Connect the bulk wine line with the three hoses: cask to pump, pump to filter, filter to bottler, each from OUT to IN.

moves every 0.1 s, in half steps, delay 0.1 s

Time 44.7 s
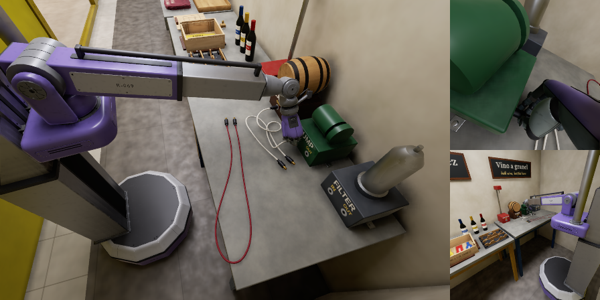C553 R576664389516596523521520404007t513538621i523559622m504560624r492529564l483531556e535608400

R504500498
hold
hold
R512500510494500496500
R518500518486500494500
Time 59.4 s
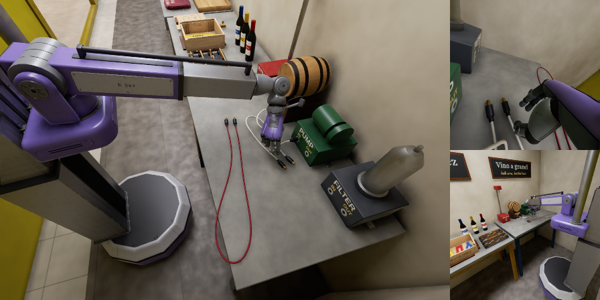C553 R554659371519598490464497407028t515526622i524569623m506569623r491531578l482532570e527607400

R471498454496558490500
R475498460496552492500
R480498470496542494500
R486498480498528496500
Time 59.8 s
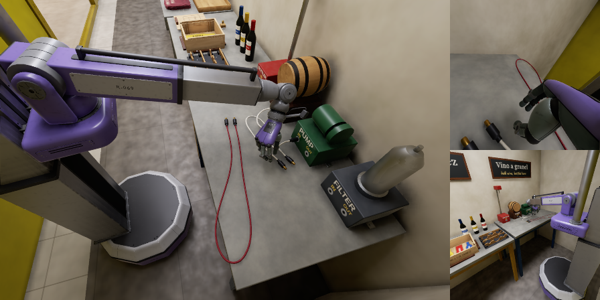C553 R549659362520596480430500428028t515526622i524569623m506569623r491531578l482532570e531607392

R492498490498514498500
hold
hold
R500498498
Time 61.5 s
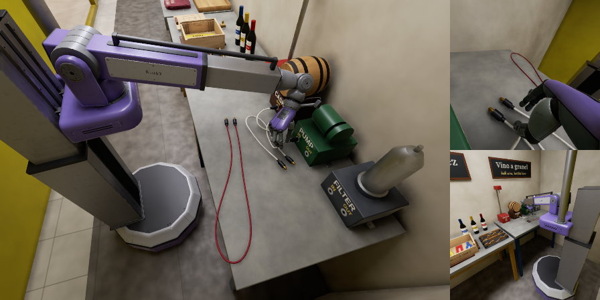C553 R563658378519595476421500438028t515526622i524569623m506569623r491531578l482532570e548607408

hold
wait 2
R498498500
R498498502
hold
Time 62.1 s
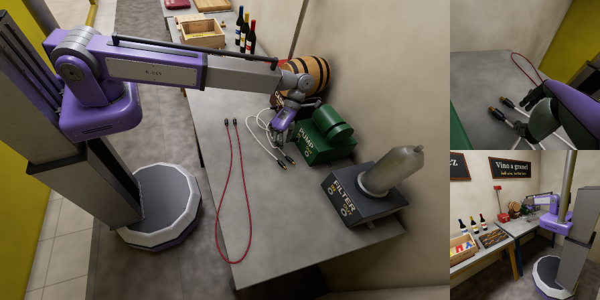C553 R563659379519595476422500438028t515526622i524569623m506569623r491531578l482532570e549608409

hold
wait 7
R500498502
hold
hold
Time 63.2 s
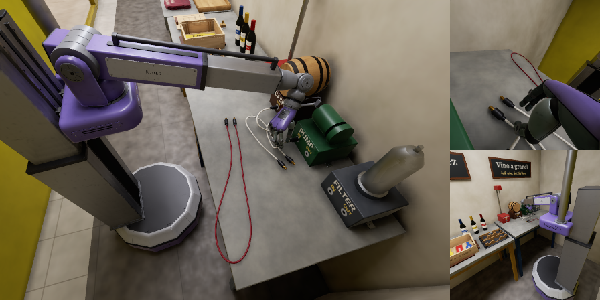C553 R563658379519595476422500438028t515526622i524569623m506569623r491531578l482532570e549608409

hold
R504508490
R512516480
R523530466
R529538458502500500500
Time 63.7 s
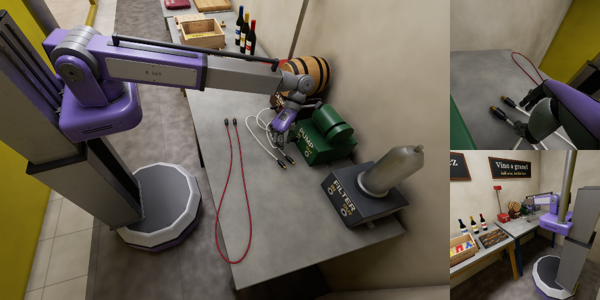C553 R564660378519595476421500438028t515526622i524569623m506569623r491531578l482532570e550609408

R525540462
R518536474500502500500
R506532486500504500500
R500528494502504502500
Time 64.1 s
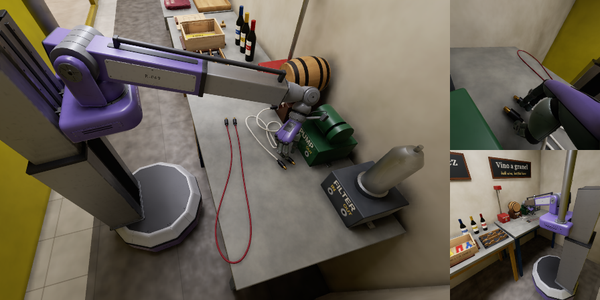C553 R570668371519595476421500438028t515526622i524569623m506569623r491531578l482532570e555616402

R496516496506504504500
R496504496510506506500
R494498494512508508500
R492498492512508508500
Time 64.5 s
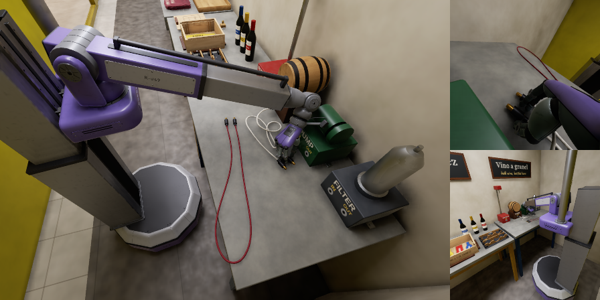C553 R569672370515597479419500441028t515526622i524569623m506569623r491531578l482532570e557619399

R492500492512508508500
R494500492510508508500
R494502494510506506500
R494506494508506504500
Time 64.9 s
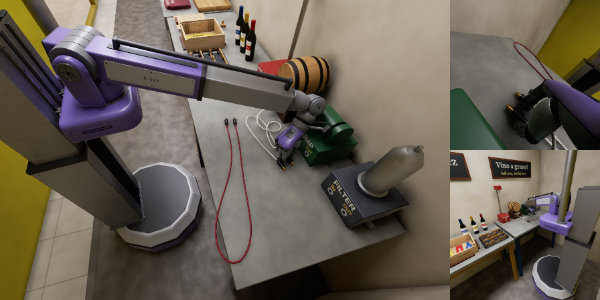C553 R568672369509599486416500446028t515526622i524569623m506569623r491531578l482532570e560618394

hold
hold
hold
Rm501502501
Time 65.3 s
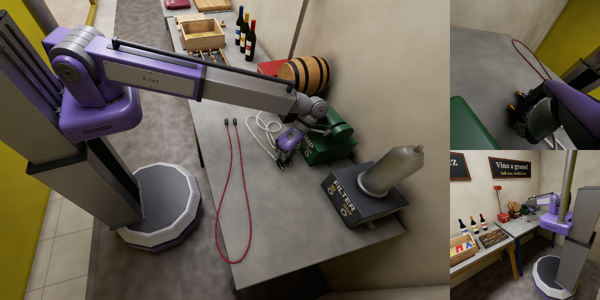C553 R567673368507599489415500448027t515526622i524569623m506568622r491531578l482532570e561618392

Rt500504500i500497500m500499501
Rt500506500i500496500m500497501
Ri500496500m500497501
Rt500505500i500495500m500496501
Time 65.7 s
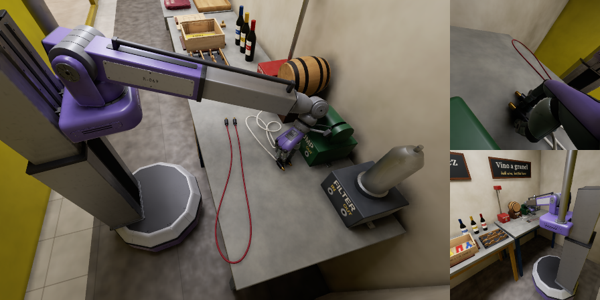C553 R567672368507599489415500448022t515530622i524566623m506567623r491531578l482532570e561618392

Rt500505500i500495500m500495500
Rt500505500m500494500
Rt500500499i500501500m500494499
Ri500501500m500494500
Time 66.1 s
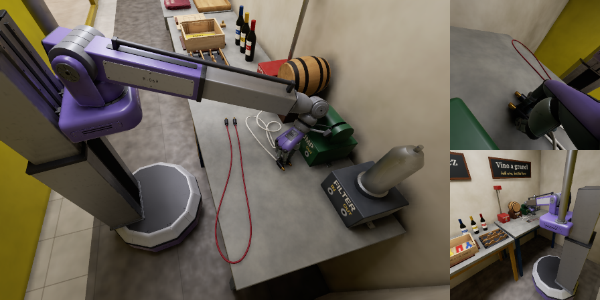C553 R567672368507599489415500448015t515533623i524563623m506563623r491531578l482532570e561618392

Rt500503499i500499500m500498500
Rt501510498i499494499m500497499r500500499l501500499
Rt501516495i499492498m500494497r500499496l501499497
R500504502500500500500t502519493i498490498m499491496l502499496
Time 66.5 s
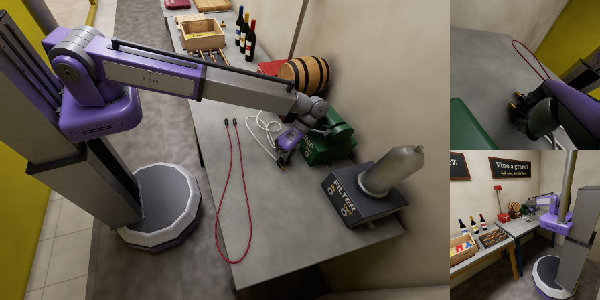C553 R567672368507599489415500448014t515533622i524563623m506562623r491531578l482532570e561618392

R500496500500498500500r500499496l502499496
R500482500r500499496l502500496
R500472500502490498500r500499496l501500496
R498470498502480498500t502512496i499494499m500495498r500499496l501499496
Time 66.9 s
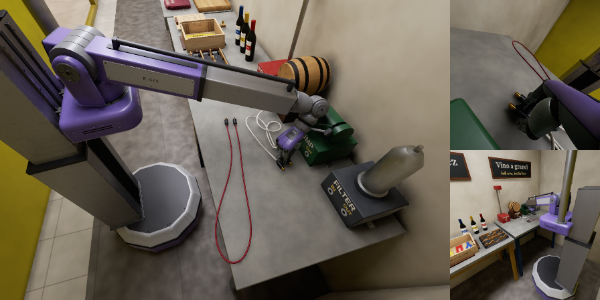C553 R567671368507599489415500447012t514534622i523562623m506560623r492530573l483531564e561617392

R496478496502466498500r500499496l501499496
R496486496504452498500r500499496l501500496
R494492494504442498500r500499496
R494494492506436498500t502514495r500499496
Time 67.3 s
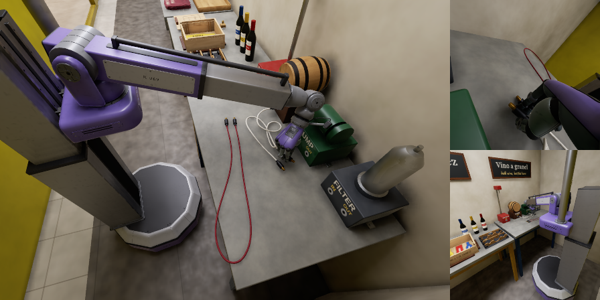C553 R567667368510599494432502427013t515534622i523562623m506560623r492529569l484530559e555613394

R494494492506436498500t501516494i499493498m500494497r500500496l500501499
R496494492506434498500t501517494i499491498m500493497
R496496492506434500500r500500497l500500499
R496496492506434500500t501517493r500500497
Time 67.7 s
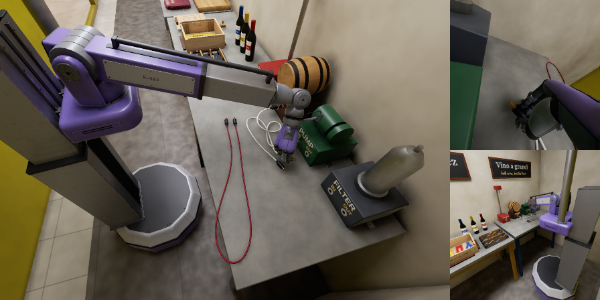C553 R567666367511599503469506405012t516534622i524563623m506560623r492528566l483531557e543611394

R496496492504436500500
R496496494504440500500
R498496494504450500500
R498496496504464500500
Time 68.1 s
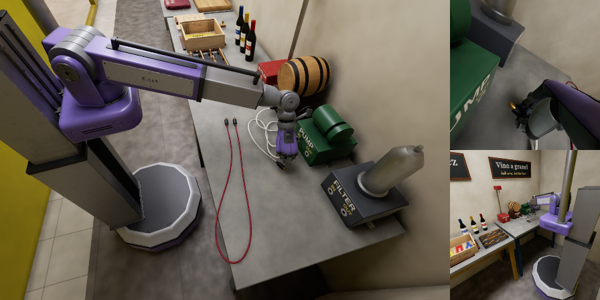C553 R566666366507599510511509401012t515534622i524562623m506560623r492528564l483531556e532609390

R498498498502480500500
R498498498500492500500t500515494i499492498m500494497
R498498498500498500500t501512496i499494499m500495498
hold
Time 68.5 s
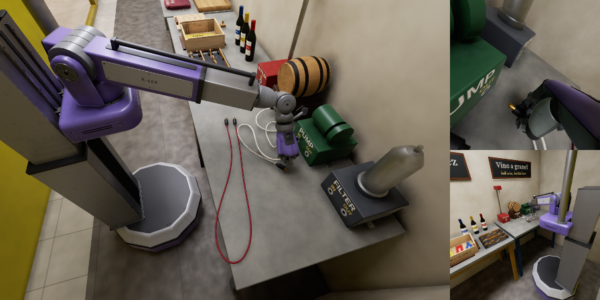C553 R566666366506599512523510403012t514534622i524561623m506561623r492528564l483531556e528608387

hold
hold
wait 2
R508498502500500502500
R518498506500498504500
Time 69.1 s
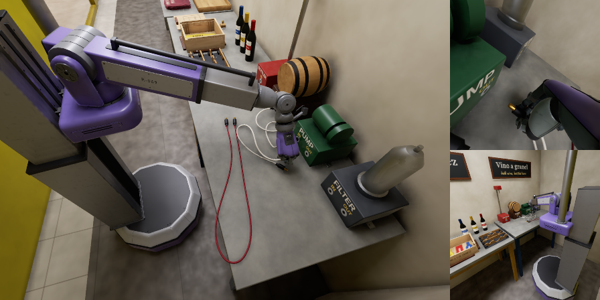C553 R566666365506599512523510403013t514534622i524562623m506561623r492528564l483531556e528608387

R532498510498498506500
R540498511498498508500
R538498509498498508500
R526498506498498506500t502514495i499493498m500494497
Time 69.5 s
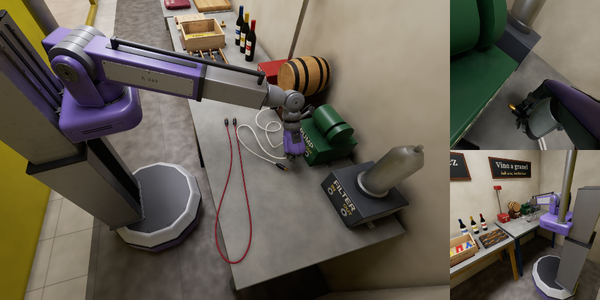C553 R572666367501599511524510403013t514534622i524562623m506561623r492528564l483531556e536608389

R512498504t503516494m500493497
Rt502512496i499494499m500495498
hold
hold
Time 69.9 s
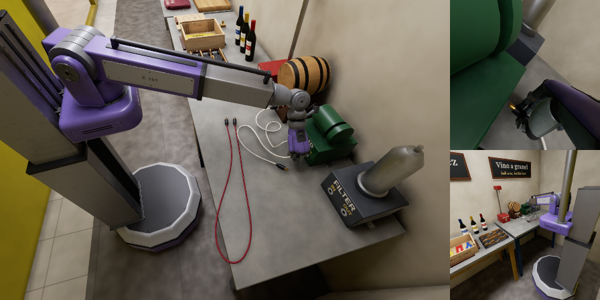C553 R575666368499599510524510404013t515534622i524562623m506561623r492528564l483531556e540608390

R506500500i499493498
R514498504
R518498504
R518498504
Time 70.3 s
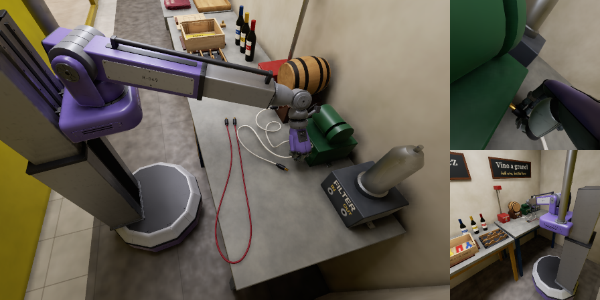C553 R577666369499599510524510404013t515534622i524562623m506561623r492528564l483531556e542608390

R516498504
R512498504
R506498502
Rt503514495i498493498m500493497
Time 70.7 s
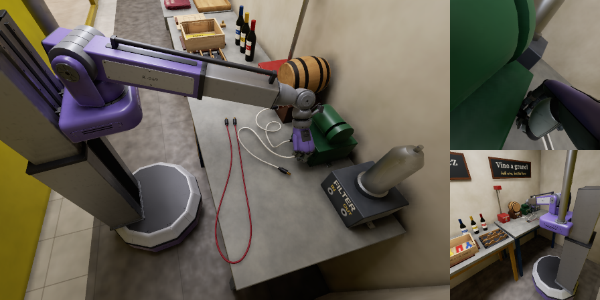C553 R579666369499599510524510403013t514534622i524562622m506561623r492528564l483531556e545609391

Rt504515495i498492499m500492497
Rt505517494i498491498m499491496
hold
R498498500
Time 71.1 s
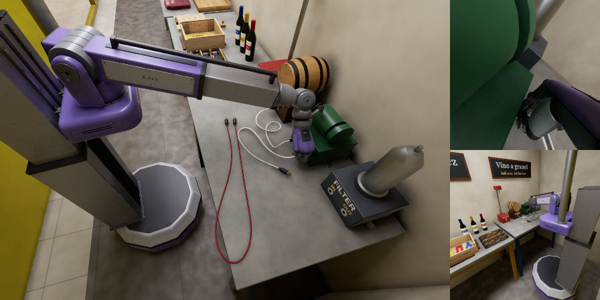C553 R579666369499599510524510403012t514534622i523562623m506561623r492528564l483531556e545609391

R488498498
R480498494
R472498492t503514495i499492498m501494498
R476498492t502512496i499493498m501496498
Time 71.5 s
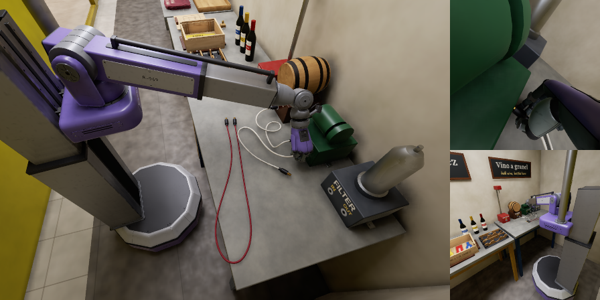C553 R577666369499599510524510404012t515534622i523562623m505560622r492528564l483531556e543608390

hold
R496498498500500502500t501512496
hold
hold
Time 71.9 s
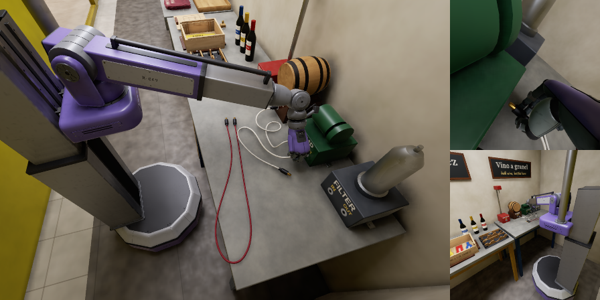C553 R575666368498599510524510404013t516534622i523562623m506561622r492528564l483531556e540608390

R506500502
R512502506
R516504506
R516502506
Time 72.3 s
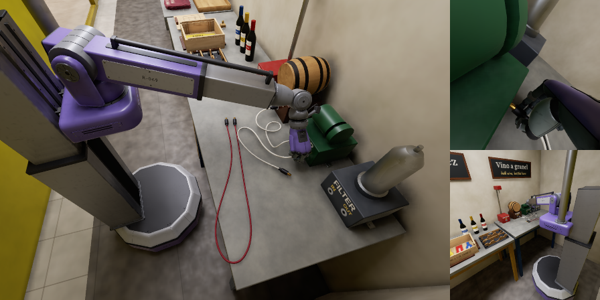C553 R577666369498599510524510404013t515534622i523562623m506561622r492528564l483531556e542609390

R516500504
R514498504
hold
hold
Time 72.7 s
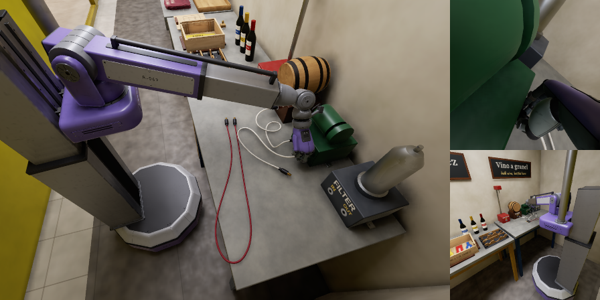C553 R580667369498599510524510404013t515534622i523562623m506561622r492528564l483531556e545609391

Rm499494498
Rt501512496m499495498
hold
R502498502t502521492i499488497m500491496r499501499l500500502
R506498506t504532484i497482494m500485493l500500503
R510498508t505535481i497479493m500483491l501500502
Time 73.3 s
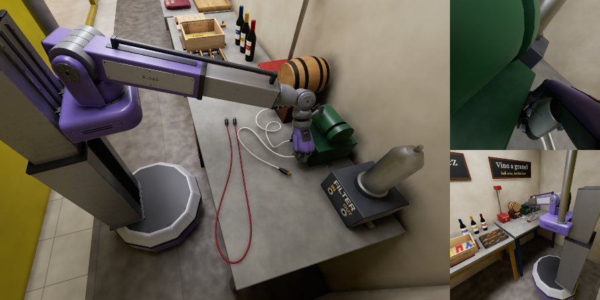C553 R580667370498599510524510404012t515534622i524562623m506561622r492528564l483531556e546609391

R514498508t507538477i496477491m499480489l501500501
R516498508506500500500t508541473i496474490m498477487r500500498l501500500
R516498510512498502500t508544469i496471488m497474485
R516498508518498504500
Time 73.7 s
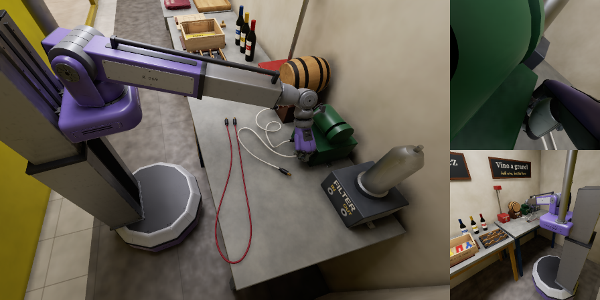C553 R581666370498599511524511403011t513536622i520562623m505561622r492529565l483531557e548609391

R518498510520498504500t510543470
R522498512520500504500t510544468i497471488
R524496514520498504500
R524496514522498504500
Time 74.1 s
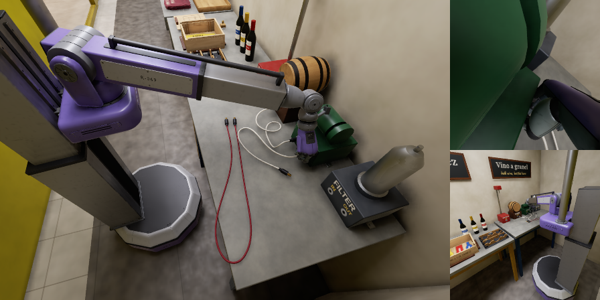C553 R582666370494597523522523405010t512537621i522563623m504562623r492529565l483531557e551607386

R522496514522498504500
R516498510518498502500
R504502502
R498502498
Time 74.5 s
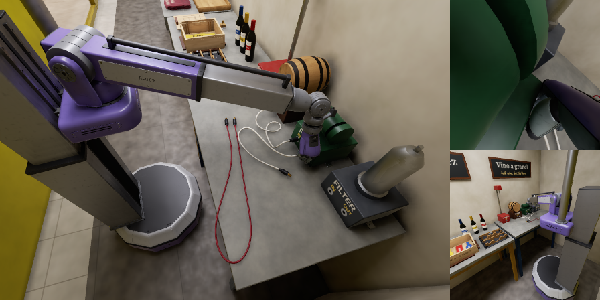C553 R583666371491593535521536409010t511539620i522564623m504563623r492529565l483531557e554606381

R496502496
R496502498
R496502498
Rt509542469i497471489m500474486
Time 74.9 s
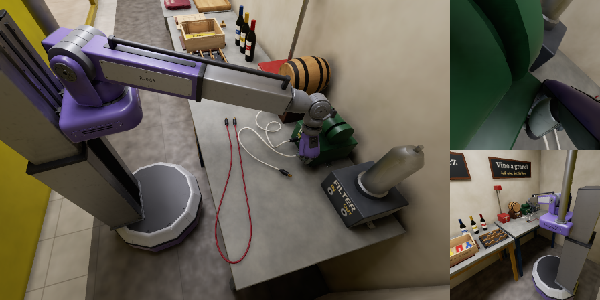C553 R583666370491593536522537410010t513538621i523564623m505562623r492529565l483531557e553605379

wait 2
R500502500t504525488i499485496m500487494r500500499
R502502500t499500500i500501500m499500500r500499500l501500500
Rt499500500m499501500r499500500l499500500
Rt500500499i499501500r500500499l499500500
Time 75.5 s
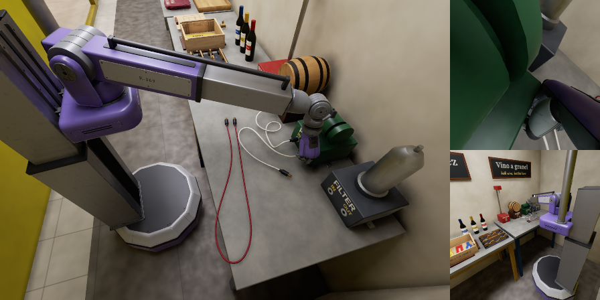C553 R583666370491593536522537410011t514536621i523564623m505562623r492528565l483531557e553605379

Ri500501500m500501500r500501500l500500501
Rt501501499i500501500m500501500l501500500
R500500500t501497500i500505500m500505500r500500501l501500501
R498498500t502490500i500507500m501509499r500501504l500500506
